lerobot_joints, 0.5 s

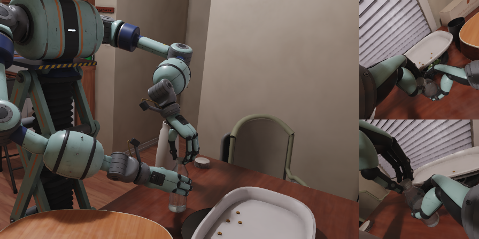R joints 43 28 -73 74 -87 5 -152, 599 9 840, -1 87 -49, 100 1 1, 48, tips 15 15 124, 20 77 125, 4 79 125, -13 77 121. L joints 78 19 -101 92 39 -68 84, 596 8 916, 1 0 -100, -100 5 -1, 23, tips 15 -28 124, 21 -66 126, 4 -66 125, -12 -60 122. Torso joints 481. Camera 1022 -782 1306, -47 84 -28, 86 51 9
{"right_j1.pos": 42.8, "right_j2.pos": 27.8, "right_j3.pos": -73.5, "right_j4.pos": 73.7, "right_j5.pos": -87.4, "right_j6.pos": 5.1, "right_j7.pos": -151.5, "right_grip.pos": 50, "right_thumb_x.pos": 14.5, "right_thumb_y.pos": 14.9, "right_thumb_z.pos": 124.3, "right_index_x.pos": 20.2, "right_index_y.pos": 76.8, "right_index_z.pos": 124.9, "right_middle_x.pos": 4.3, "right_middle_y.pos": 78.8, "right_middle_z.pos": 125.0, "right_ring_x.pos": -12.6, "right_ring_y.pos": 76.7, "right_ring_z.pos": 121.4, "left_j1.pos": 78.4, "left_j2.pos": 19.3, "left_j3.pos": -100.5, "left_j4.pos": 91.6, "left_j5.pos": 39.2, "left_j6.pos": -67.9, "left_j7.pos": 84.3, "left_grip.pos": 24, "left_thumb_x.pos": 14.7, "left_thumb_y.pos": -27.9, "left_thumb_z.pos": 123.9, "left_index_x.pos": 21.0, "left_index_y.pos": -66.4, "left_index_z.pos": 125.9, "left_middle_x.pos": 4.2, "left_middle_y.pos": -66.1, "left_middle_z.pos": 125.3, "left_ring_x.pos": -12.4, "left_ring_y.pos": -60.4, "left_ring_z.pos": 121.8, "t1.pos": 480.8}

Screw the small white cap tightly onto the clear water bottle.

{"right_j1.pos": 42.8, "right_j2.pos": 27.7, "right_j3.pos": -73.4, "right_j4.pos": 73.6, "right_j5.pos": -87.3, "right_j6.pos": 5.2, "right_j7.pos": -151.7, "right_grip.pos": 34, "right_thumb_x.pos": 16.2, "right_thumb_y.pos": 48.0, "right_thumb_z.pos": 115.3, "right_index_x.pos": 21.1, "right_index_y.pos": 58.0, "right_index_z.pos": 122.0, "right_middle_x.pos": 4.3, "right_middle_y.pos": 68.0, "right_middle_z.pos": 123.1, "right_ring_x.pos": -12.3, "right_ring_y.pos": 71.8, "right_ring_z.pos": 120.7, "left_j1.pos": 83.9, "left_j2.pos": 25.2, "left_j3.pos": -107.3, "left_j4.pos": 87.9, "left_j5.pos": 63.8, "left_j6.pos": -35.4, "left_j7.pos": 32.8, "left_grip.pos": 9, "left_thumb_x.pos": 15.9, "left_thumb_y.pos": -47.9, "left_thumb_z.pos": 117.9, "left_index_x.pos": 20.1, "left_index_y.pos": -51.1, "left_index_z.pos": 120.9, "left_middle_x.pos": 4.6, "left_middle_y.pos": -59.5, "left_middle_z.pos": 123.0, "left_ring_x.pos": -12.4, "left_ring_y.pos": -60.3, "left_ring_z.pos": 121.8, "t1.pos": 481.0}
